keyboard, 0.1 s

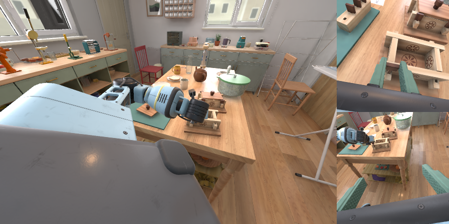R 288 134 -175, 6 40 92, 100 -3 -5, 110. L 129 374 485, 14 64 76, 98 -1 -18, 25. Base. Head 69 37. Camera 489, 0 60 80, 100 0 0

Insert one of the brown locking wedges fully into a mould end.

L> r2 w1 k1 x25
